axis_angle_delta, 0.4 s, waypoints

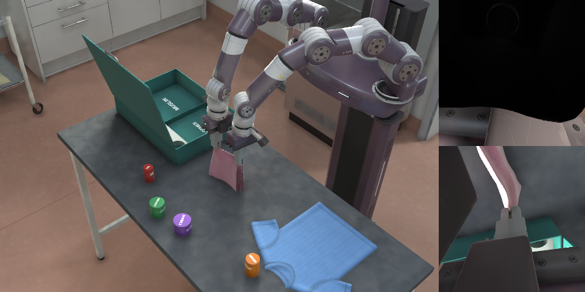R 516 -157 142, 5 0 -100, 100 -8 5, 3. L 509 -41 143, 6 0 -100, -100 8 -6, 3. Base. Camera 1356 885 1317, -47 -58 -66, -77 64 0

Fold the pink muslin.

right position: -3.6 0.0 -2.1; rotation: 0.30 0.95 0.00 0.7; gripper: 0.0
left position: -3.5 0.0 -2.0; gripper: 0.4
base: 0.0 0.0 0.0
